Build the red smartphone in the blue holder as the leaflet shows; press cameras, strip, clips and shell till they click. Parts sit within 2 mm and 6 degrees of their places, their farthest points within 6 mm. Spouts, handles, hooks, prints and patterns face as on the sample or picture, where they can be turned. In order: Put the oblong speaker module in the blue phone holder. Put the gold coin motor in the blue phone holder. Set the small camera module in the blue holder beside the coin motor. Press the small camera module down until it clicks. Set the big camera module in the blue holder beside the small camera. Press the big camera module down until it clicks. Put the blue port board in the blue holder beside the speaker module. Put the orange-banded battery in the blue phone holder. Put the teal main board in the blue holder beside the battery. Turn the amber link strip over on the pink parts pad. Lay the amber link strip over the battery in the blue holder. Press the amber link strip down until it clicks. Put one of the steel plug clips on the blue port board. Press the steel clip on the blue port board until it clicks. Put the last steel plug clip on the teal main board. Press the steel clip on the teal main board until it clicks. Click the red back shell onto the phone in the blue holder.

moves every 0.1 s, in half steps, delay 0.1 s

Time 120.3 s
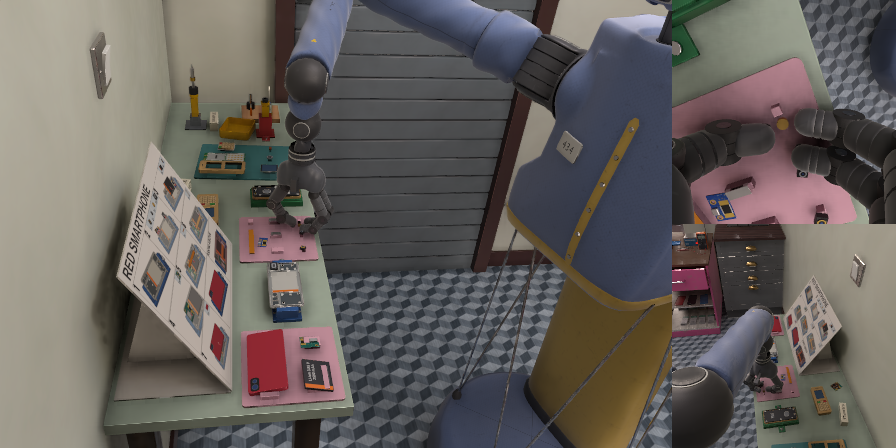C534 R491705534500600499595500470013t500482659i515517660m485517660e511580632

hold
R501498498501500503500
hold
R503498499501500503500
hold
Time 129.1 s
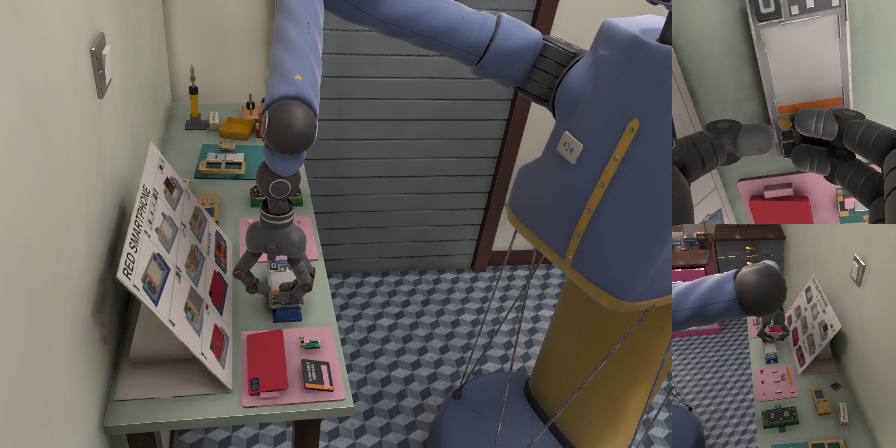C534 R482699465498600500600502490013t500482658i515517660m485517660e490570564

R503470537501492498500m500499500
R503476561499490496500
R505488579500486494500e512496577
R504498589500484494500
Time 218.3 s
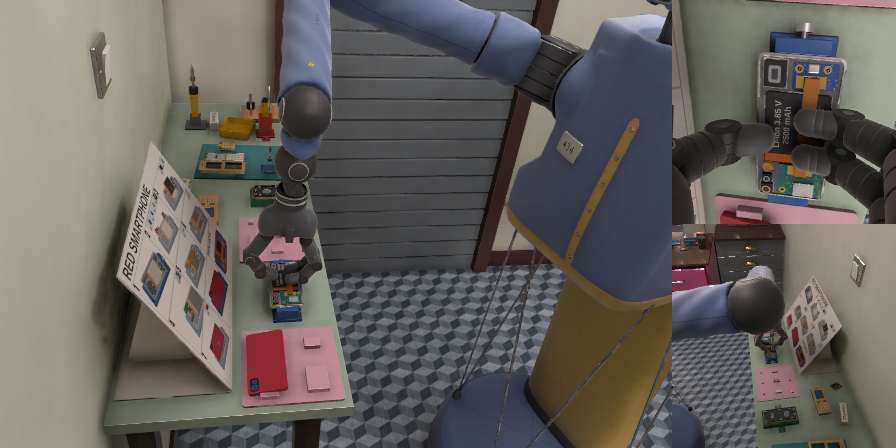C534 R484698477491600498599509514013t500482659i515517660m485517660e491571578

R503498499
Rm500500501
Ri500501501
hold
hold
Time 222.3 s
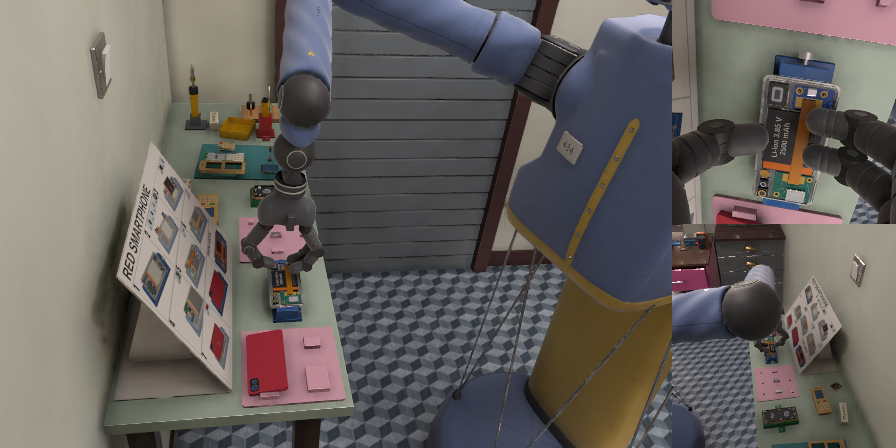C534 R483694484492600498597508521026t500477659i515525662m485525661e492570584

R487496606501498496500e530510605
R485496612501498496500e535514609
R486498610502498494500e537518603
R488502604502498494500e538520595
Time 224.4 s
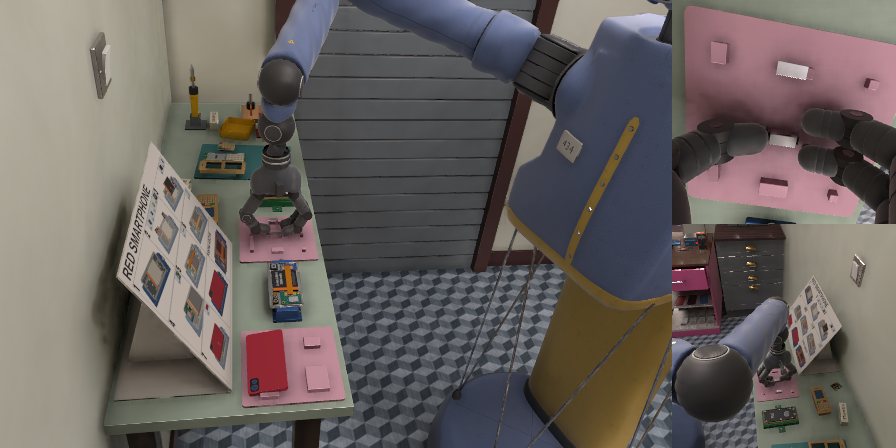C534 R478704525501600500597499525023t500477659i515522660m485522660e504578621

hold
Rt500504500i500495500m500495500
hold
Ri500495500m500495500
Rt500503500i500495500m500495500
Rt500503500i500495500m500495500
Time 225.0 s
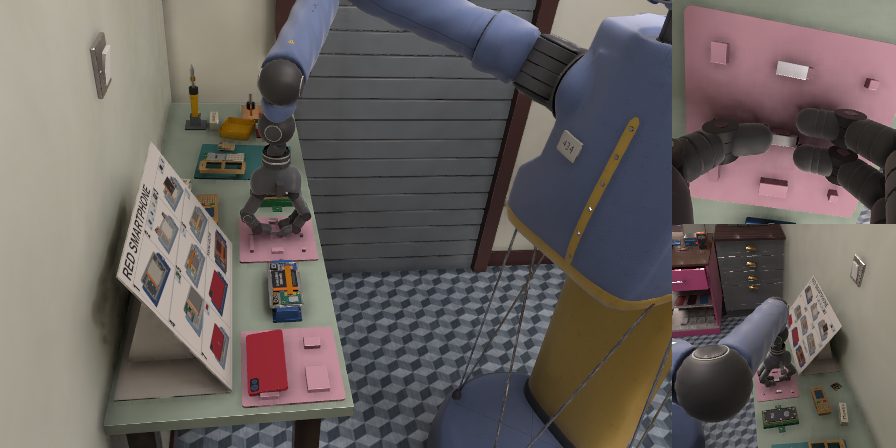C534 R478704524501600500597500525015t500480659i515518660m485518660e504578621

Rt500499500i500495500m500501500
Ri500495500m500500499
Ri500495500
Ri500495500
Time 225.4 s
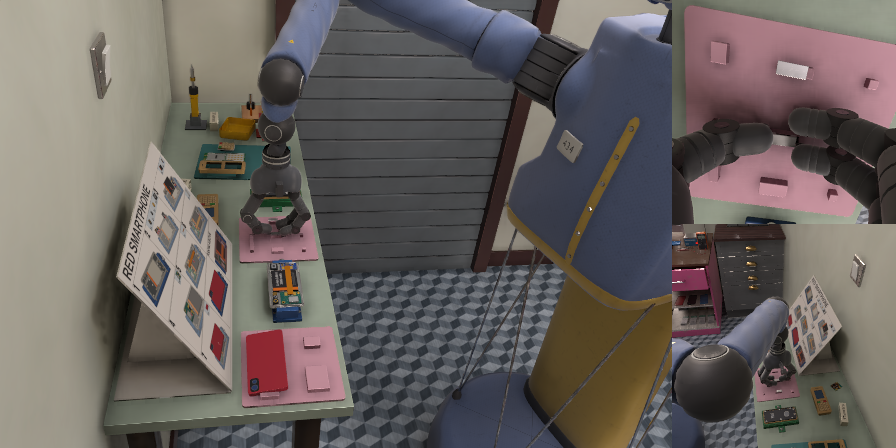C534 R478703525501600500597500525012t500480659i515512660m485517660e504578621

Rt500503499i500500499m500498500
Rt500503500i500498500
Rt500506500i500498500m500495500
Rt500502499i500498500m500499499
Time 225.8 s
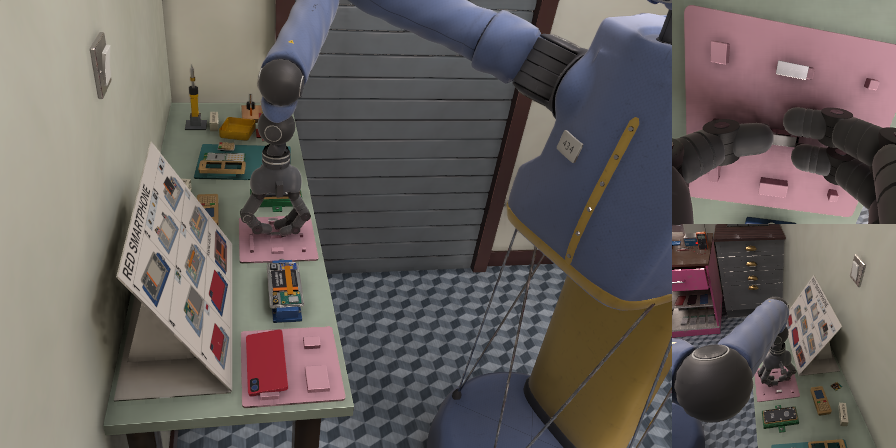C534 R478703524500600500597500525010t500480659i515508660m485517660e504578621

Rt500502498i500499499
Rm500498498
hold
hold
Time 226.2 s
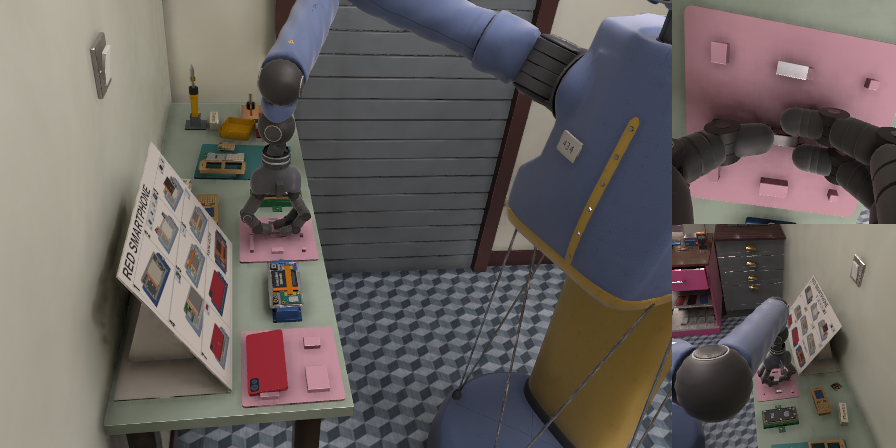C534 R478704524501600500597500525009t500481659i515507659m485518660e504578621

R503484499
R503470497
R507456486500502500500
R512452466e496474482
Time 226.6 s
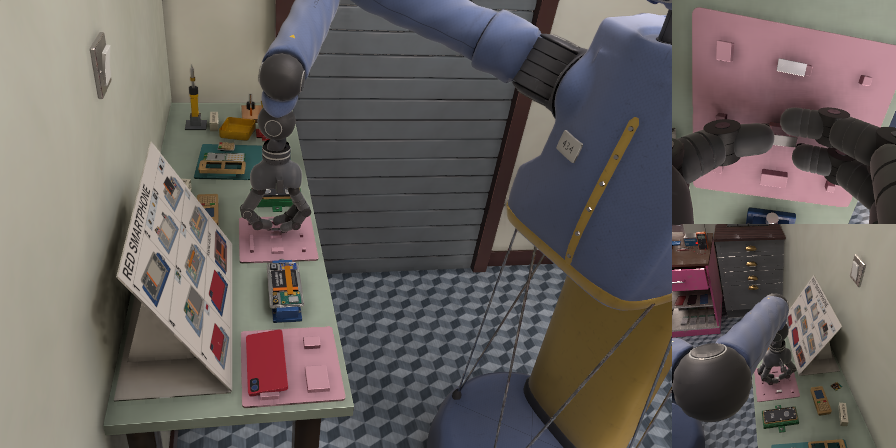C534 R478700524501600500597500524009t500481659i515507659m485518660e505577622

R518460434500502500500e481470446
R524476405e467478420
R529492391500502500500e461488403
R528498393500504500500
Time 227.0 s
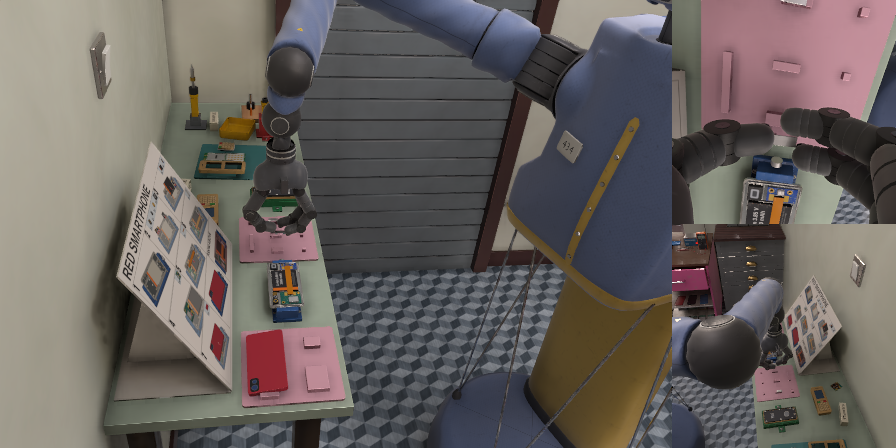C534 R482693508500600500597500523009t500481659i515507659m485518660e501571611

R525502409
R521508431
R515516459498502499500
R508520479
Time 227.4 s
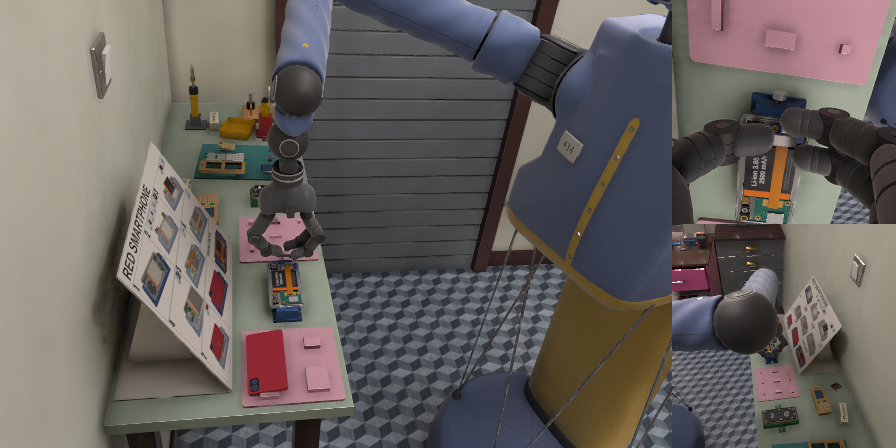C534 R486695491500600500598500521009t500481659i515507659m485518660e494570592

R504514495
hold
R503496499
hold
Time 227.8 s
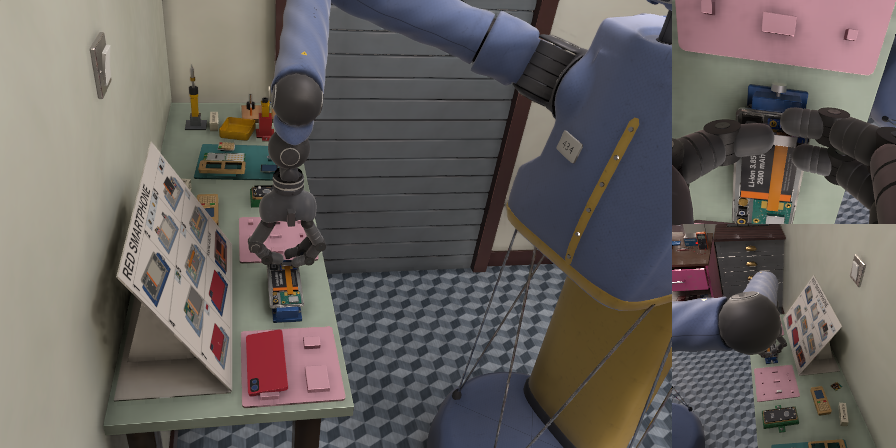C534 R486697489501600499598499521009t500481659i515507659m485518660e493572590

hold
R501500498
hold
R503502499
hold
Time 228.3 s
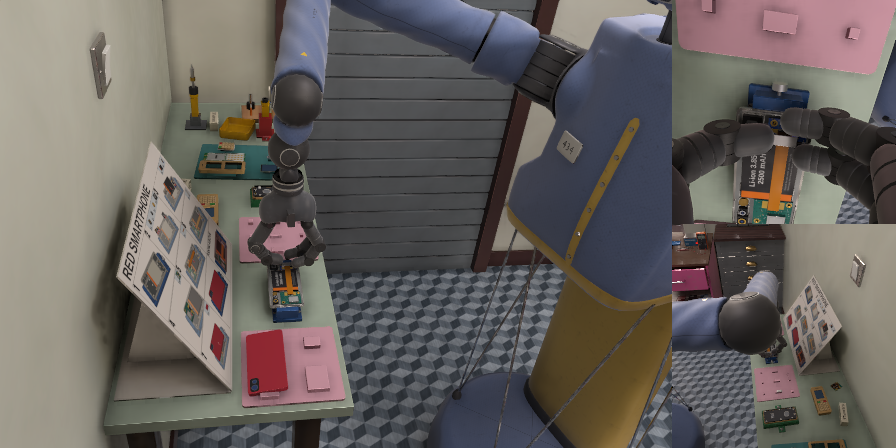C534 R486698489501600499598499521009t500481659i515507659m485518660e493573590

R503500499e501498498
R503502499
R503504499
R503504499
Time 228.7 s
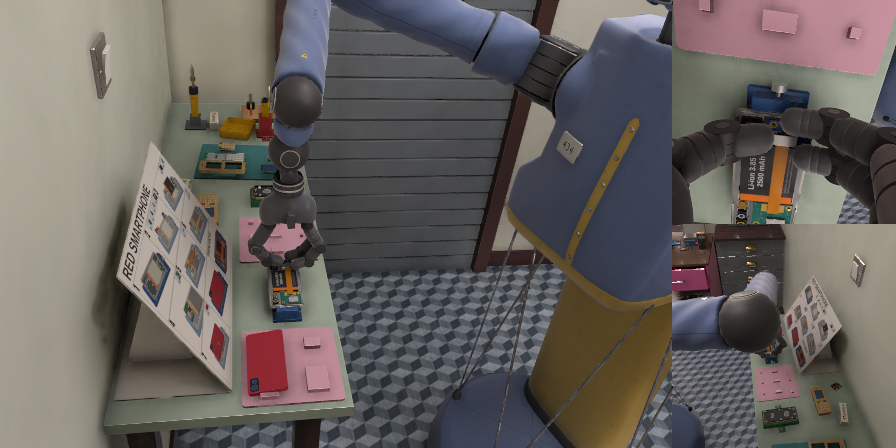C534 R486699489501600499598499521009t500481659i515507659m485518660e493572589

R503504499
R503496499
hold
R503498499t500502500m500496498
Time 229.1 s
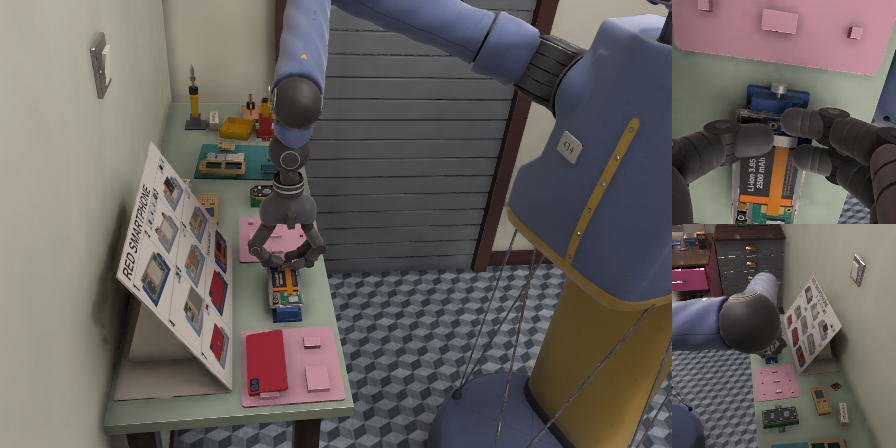C534 R486699489501600499598499521009t500481658i515507659m485518660e493573589

hold
hold
hold
hold
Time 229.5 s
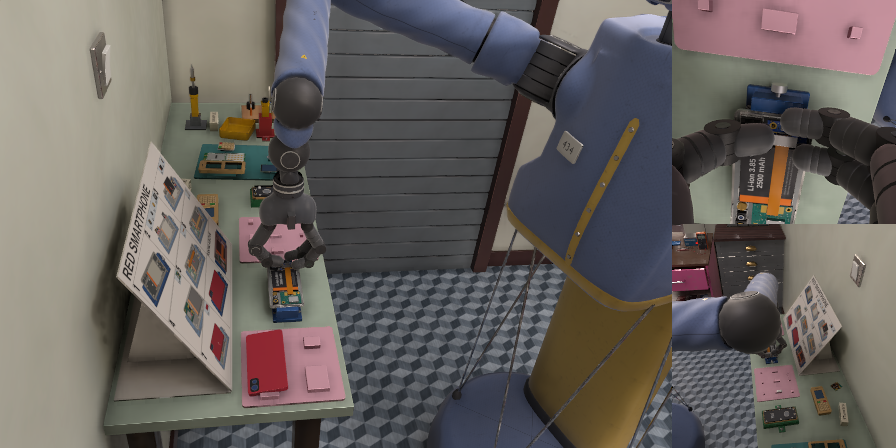C534 R486699489501600499598499521009t500481659i515507659m485518660e493573589

Rt500501500m500497499
Rm500499500
Rt500499500i500501500m500501500
Rt500497500i500503500m500503500
Rt500496500i500504500m500504500
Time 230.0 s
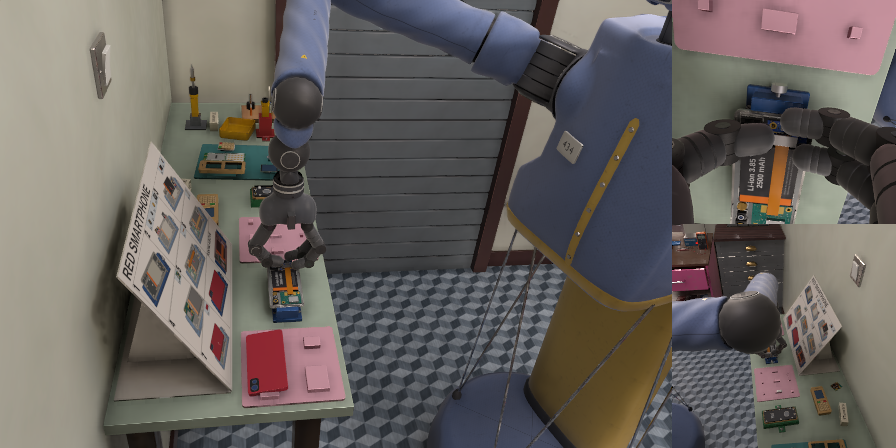C534 R486699489501600499598499521009t500481659i515507659m485518660e493573589

Rt500494500i500506500m500505500
Ri500511501m500502500
Ri500510501m500499500
hold
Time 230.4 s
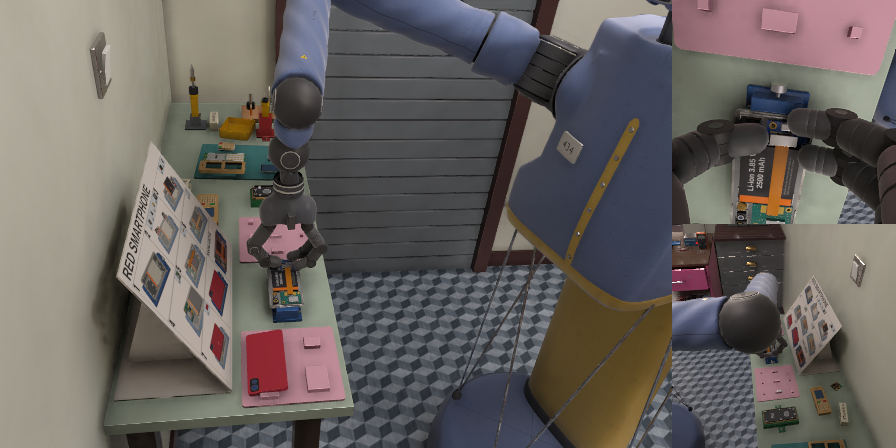C534 R486699489501600499598499521020t500476658i515513659m485522660e493573589

Rm500499500
hold
hold
R503494499t500500501
R503490499
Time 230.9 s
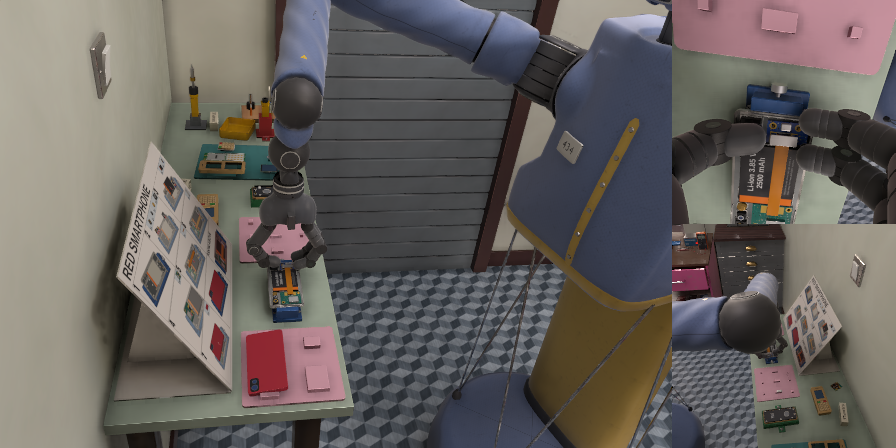C534 R486699489501600499598499521023t500475658i515520660m485521660e493573589

R504486499501500498500t500502500
R511488500501500496500t500503500
R513492498501500496500
R516494497501500496500
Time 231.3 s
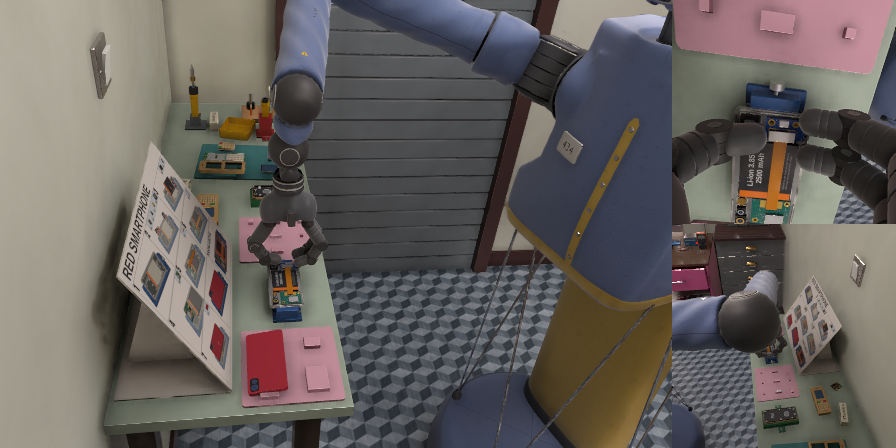C534 R487698489502600499598498521023t500475659i515520660m485521660e493572589

R516496497501500496500
R516498497501500496500
R517500500501500496500
R515500499501500496500
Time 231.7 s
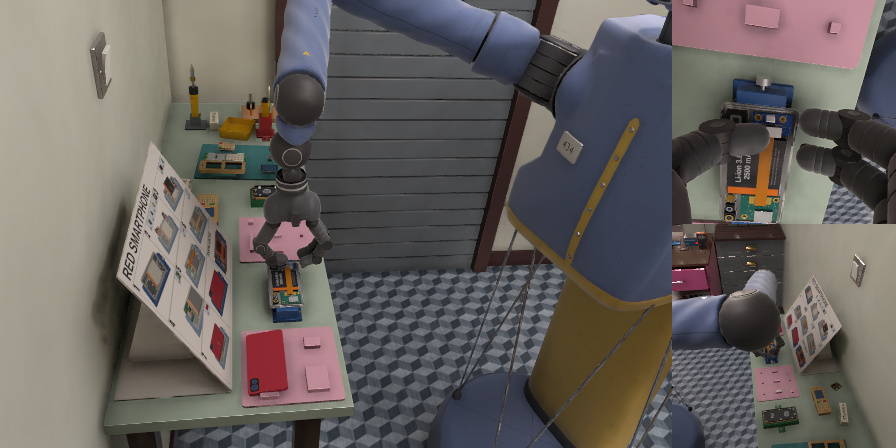C534 R490697489505600500598495521021t500478659i515520660m485521660e493572589

R513502498
hold
hold
hold
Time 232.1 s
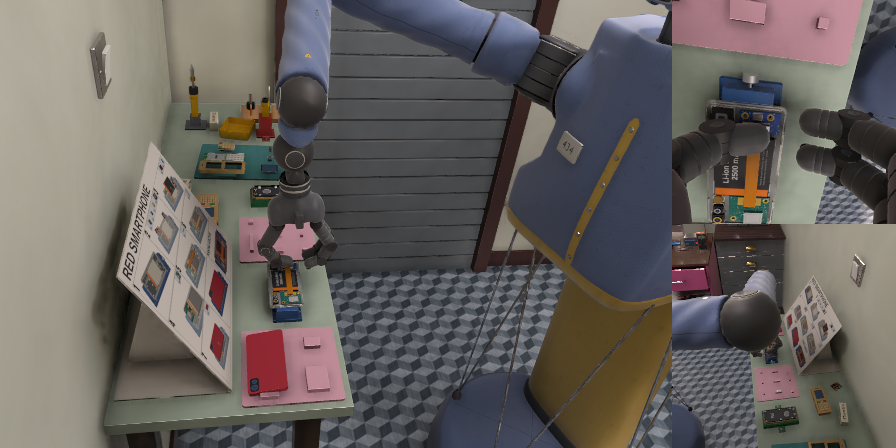C534 R492698489507600501598493521021t500478659i515520660m485521660e493573588

R503500499
R503504499
R503506499
R502508501
R502510501
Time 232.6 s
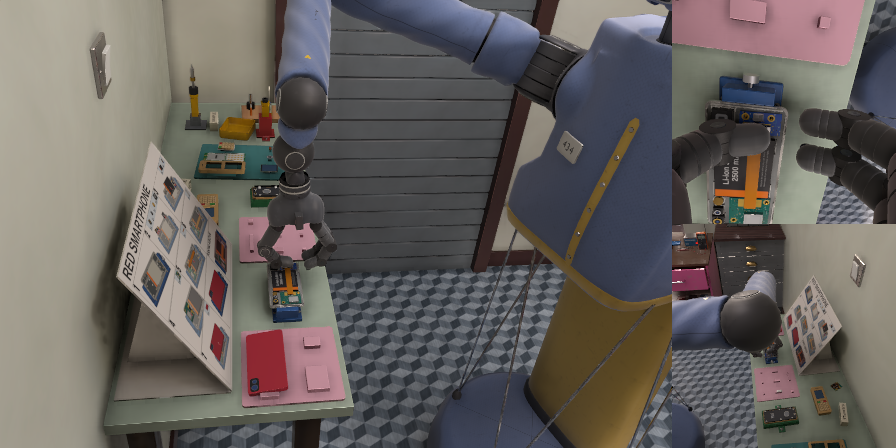C534 R492698489506600501598494521020t500478658i515520660m485521660e492573588

R504512499501500498500
R504514499
R506518500t500498503
hold
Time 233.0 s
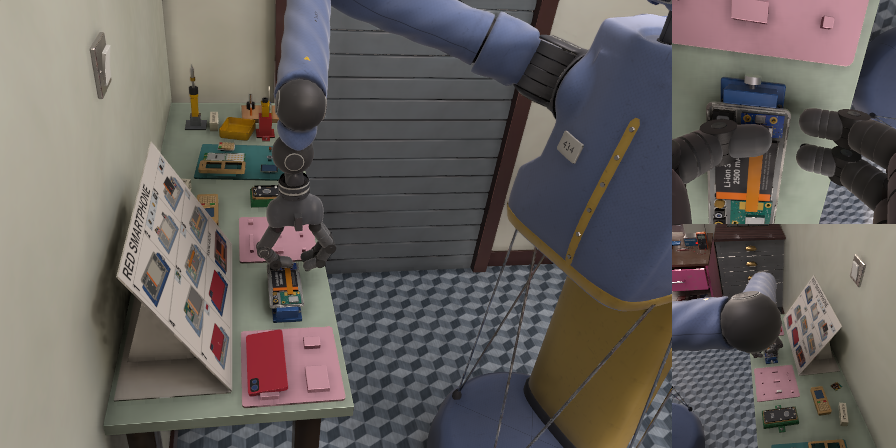C534 R492699489506600501598494520019t500479656i515520660m485521660e492574588

R508516501t500497505
Rt500496506
Rt500496507
R503498499500500500500t500495508
hold
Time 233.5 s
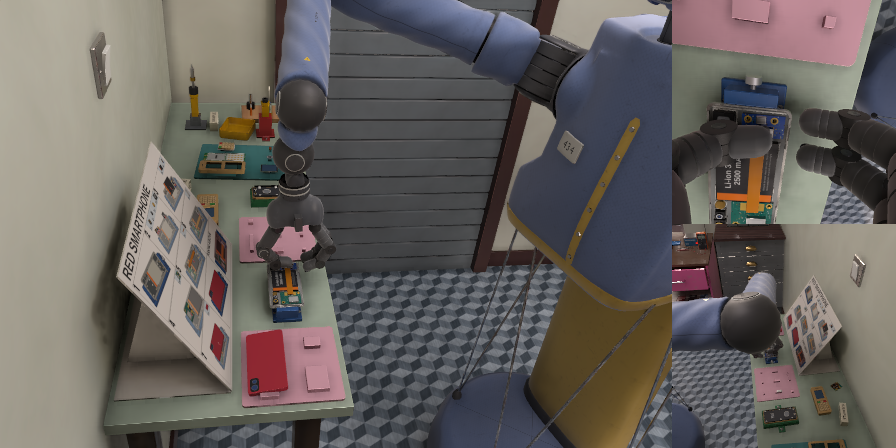C534 R491700489505600500598495520019t500480655i515520660m485521660e492574588

Rt500494507
Rt500494505
hold
Rt500493504
R502504501t500492504i500502500m500501500
R502492501t500491504
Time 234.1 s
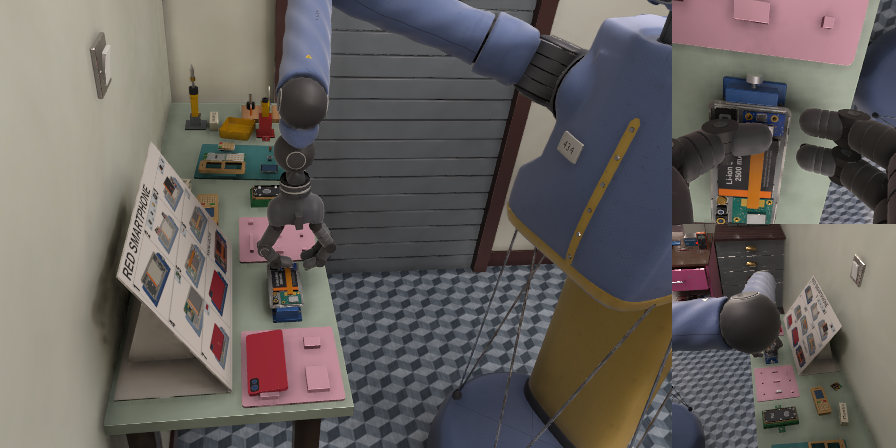C534 R492698489505600500598495520019t500479659i515520660m485521660e493573589

R497482509i500501500
R491478531500502500500
R484478556499504502500t500503497
R476486578501508503500t500505496e525500577
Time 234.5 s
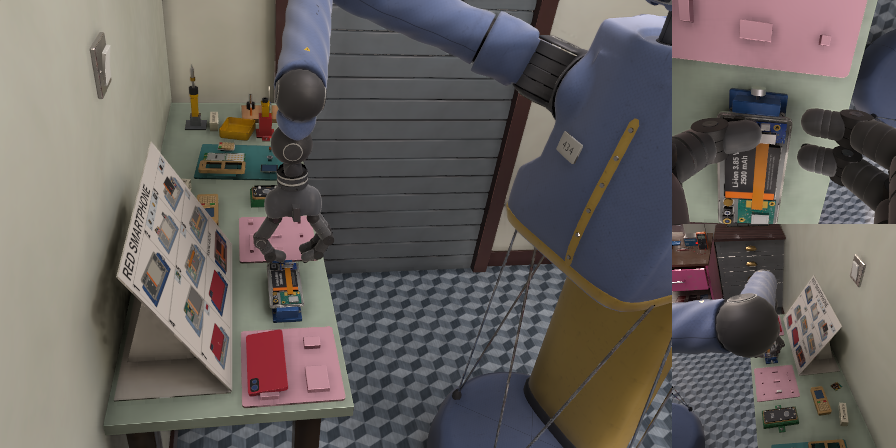C534 R490696492505600500598495520029t500471663i515522660m485522660e494572592

R468494593501510503500t500505496e531504590
R465496602501510504500e537512597
R463496608501510504500e542518601
R466500605501510504500e543522597
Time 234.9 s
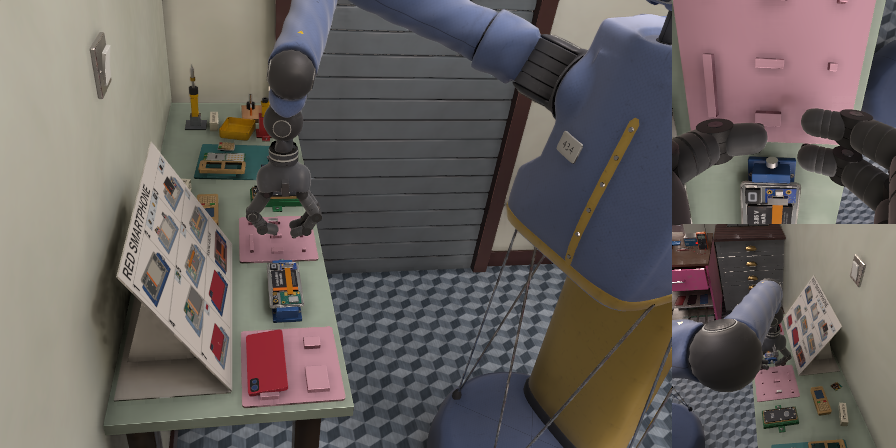C534 R483694511503600500599497513024t500476659i515522660m485522660e501573611

R470504593501510504500e539524580
R476518570501510504500e529526560
R483528547501510504500e518526538
R494530523501508503500
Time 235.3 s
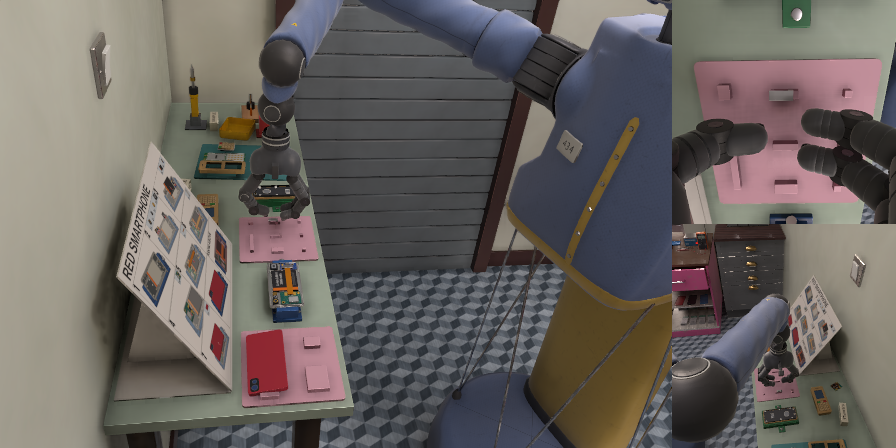C534 R476697532500600499600500505023t500476659i515522660m485522660e509578629

R500522506501506503500
R503510499
hold
hold
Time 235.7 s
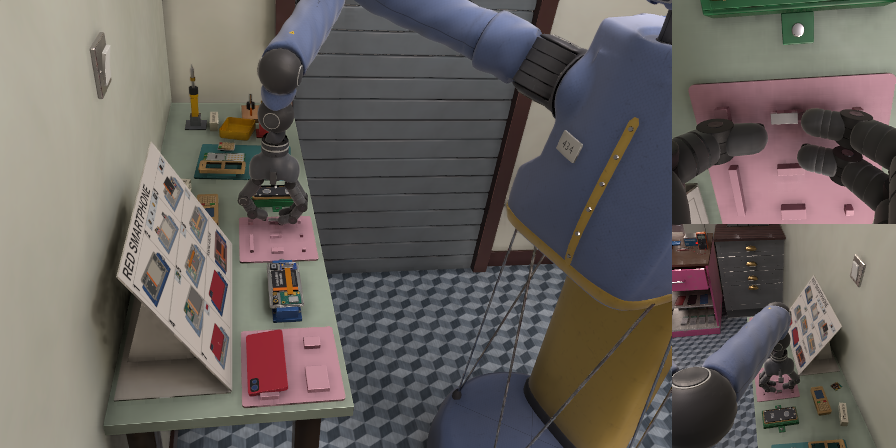C534 R475702534499600499600501501023t500476659i515522660m485522660e510581631

R502500501
R502504501
R502508501501500498500
R502506501
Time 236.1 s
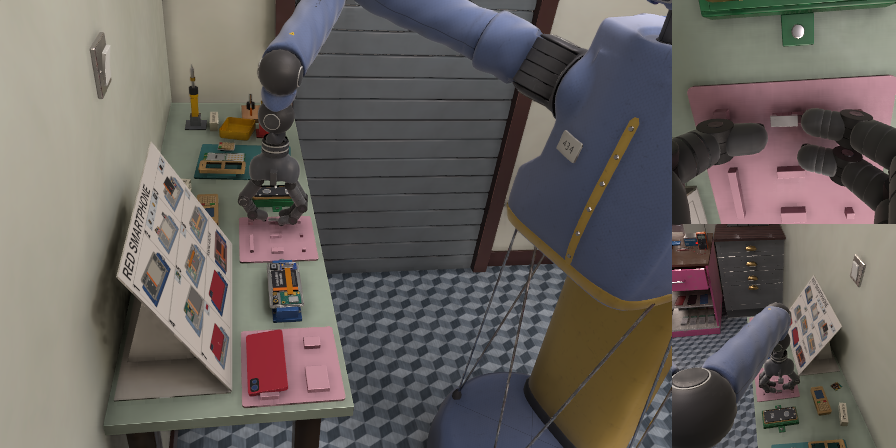C534 R475703535499600499600501501023t500476659i515522660m485522660e510581631

R502502501
hold
hold
Rt500504500i500496500m500496500
Ri500495500m500495500
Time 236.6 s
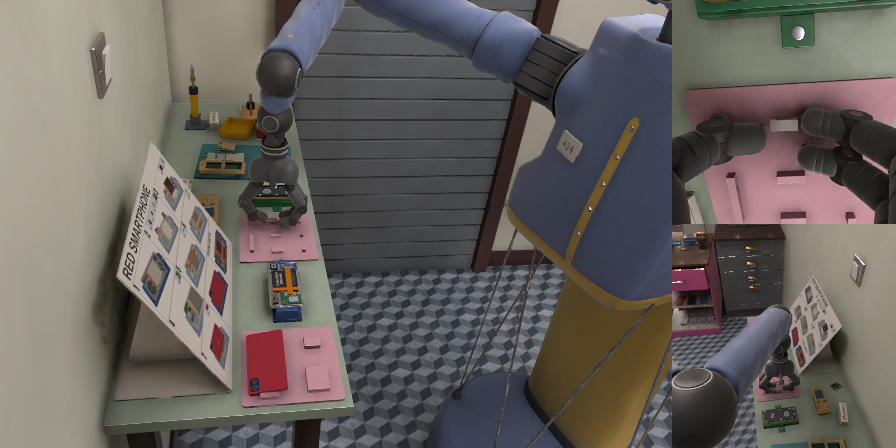C534 R475704535500600500600500501023t500476659i515522660m485522660e509582631

Rt500504500i500495500m500495500
Rt500504500i500495500m500495500
Ri500495500m500495500
Rt500499500i500500499m500495500
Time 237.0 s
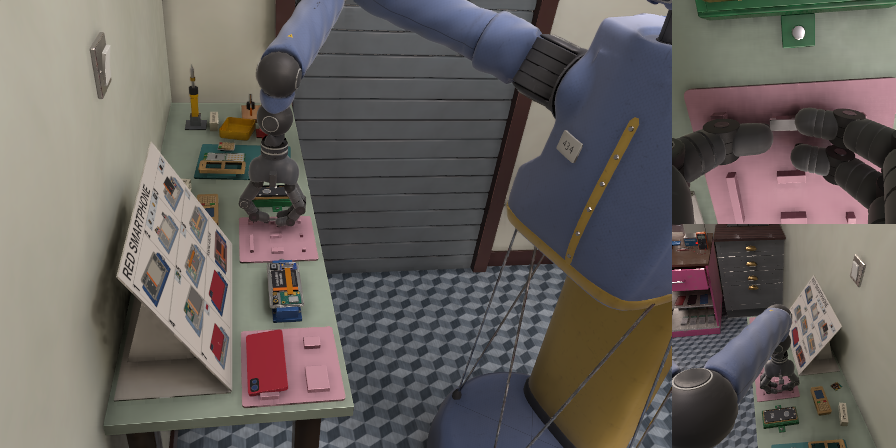C534 R475704535500600500600500501014t500480659i515517661m485516660e509581631

Rt500498499m500495500
Ri500500499m500495500
Rm500495500
Rt500503499i500499500m500500499
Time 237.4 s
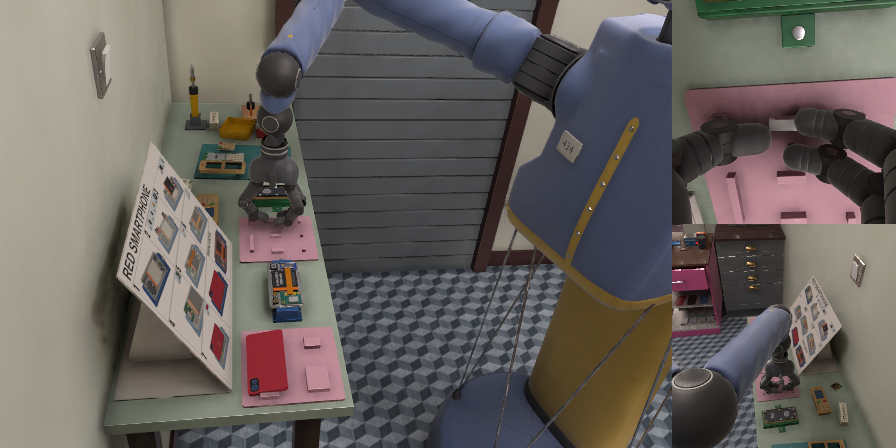C534 R475704535500600500600500501012t500479659i515517660m485510660e509582631

Rt500505500i500497500m500497500
Rt500506500i500495500m500498500
Rt500501499i500499499m500499499
Rt500502498i500498498m500500499
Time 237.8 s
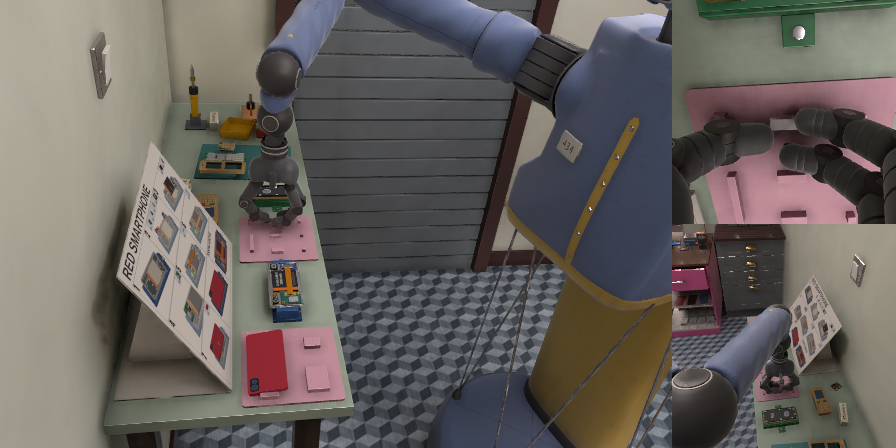C534 R475703535499600499600501502009t500481659i515517661m485507660e509581631

hold
Rt500503499i500496499m500499500
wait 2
R503486499
R503474497
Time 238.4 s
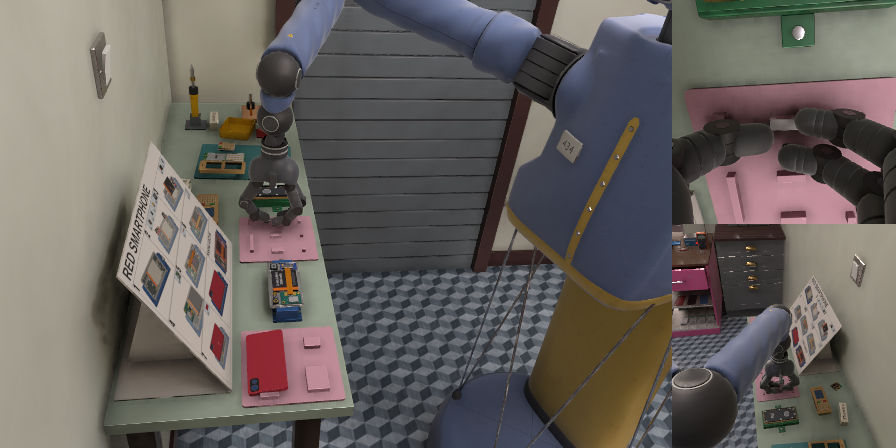C534 R475703535500600500600500502009t500481659i515517661m485506659e509581631

R505458487
R508450471
R515458442e480470455
R521474414502498501500e464474429
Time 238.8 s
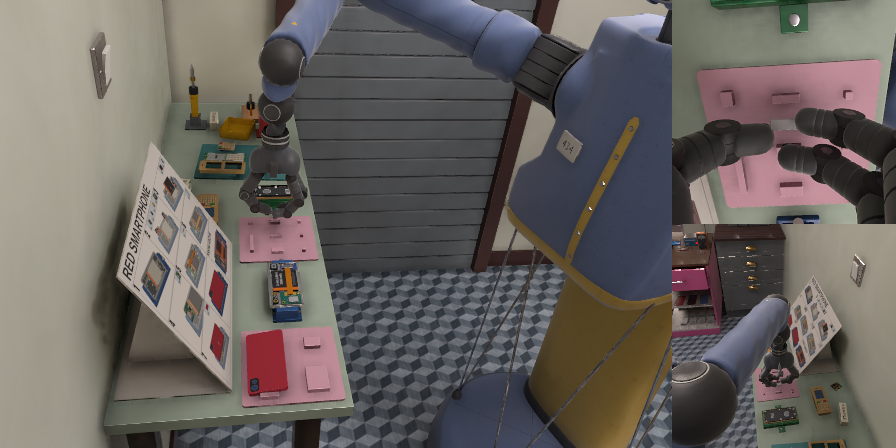C534 R476695531499600499600501501008t500481659i515517661m485506659e509578630

R524488394e455480409
R527496386501498498500e454486404
R527498386e458490404
R527498386e462492399
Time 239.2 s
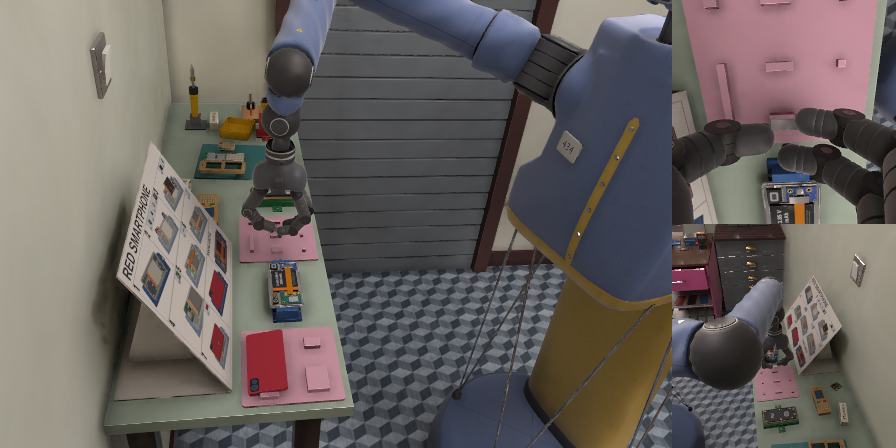C534 R481693508500600500600500503008t500481659i515517661m485506659e501573610

R527498384499498502500e466494396
R527496384e470496395
R527496391e476498402
R524500400498498499500e482502410
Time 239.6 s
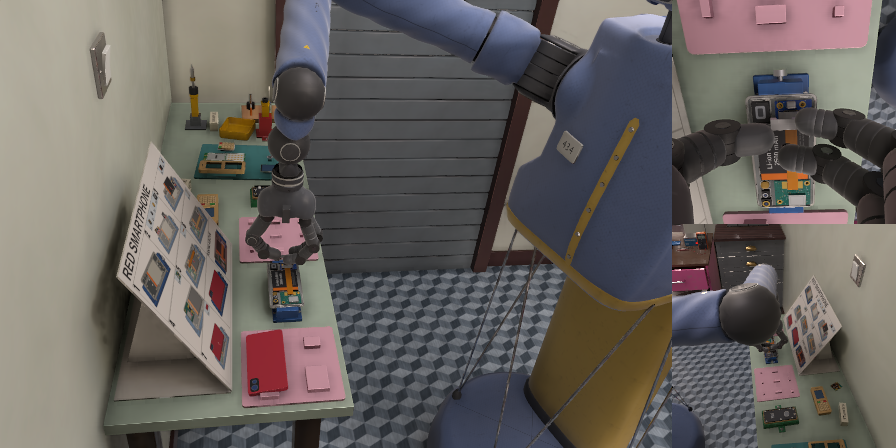C534 R486693483499600501600501504008t500481659i515517661m485506659e493570586

R519504418
R515508435
R510516461
R506520483
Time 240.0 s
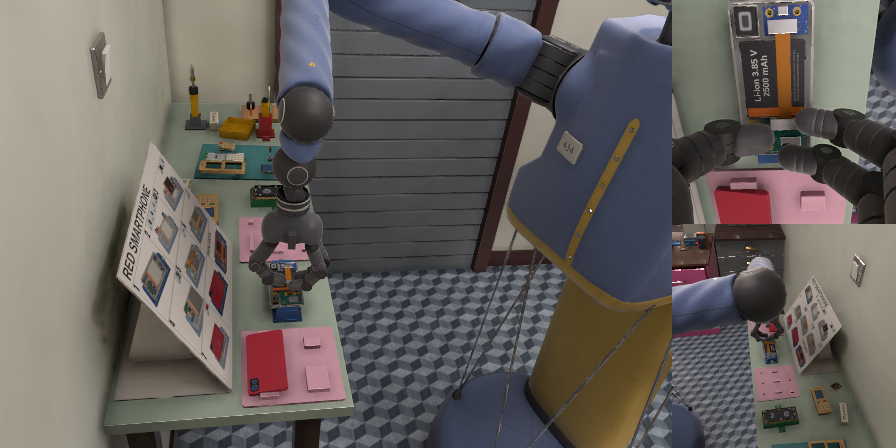C534 R489695467500600500600500504008t500481659i515517661m485506659e490570568

R504512495
hold
hold
hold
hold
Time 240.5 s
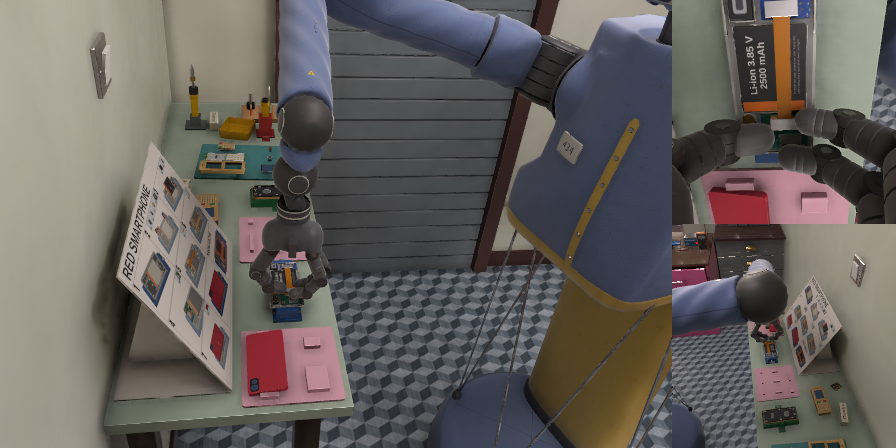C534 R490698465500600500600500505008t500481659i515517661m485506659e489572566

R503500499
hold
R503500497
R503500497
R503502499
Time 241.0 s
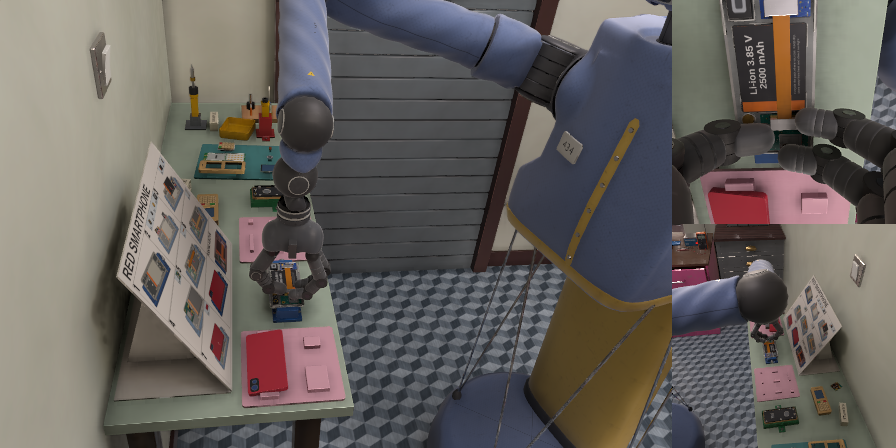C534 R490698465500600500600500505008t500481659i515517661m485506659e489573566

R502502501
R503504499
R503506499
R503496499
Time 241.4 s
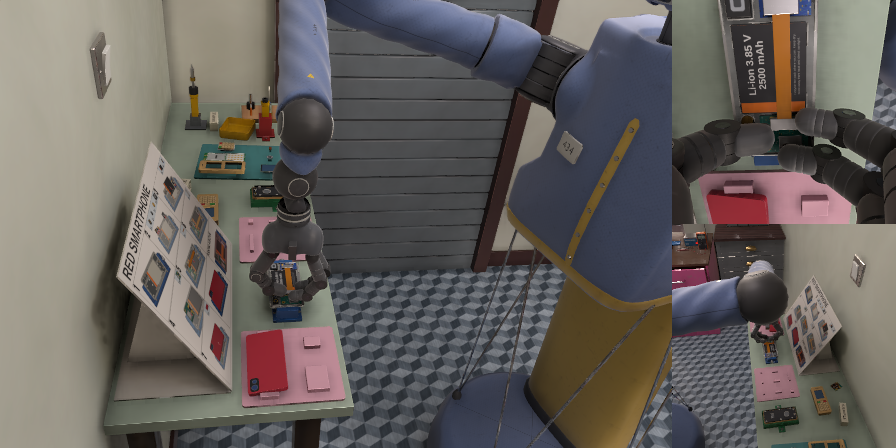C534 R490699465500600500600500505008t500481659i515517661m485506659e489573566

hold
hold
hold
hold
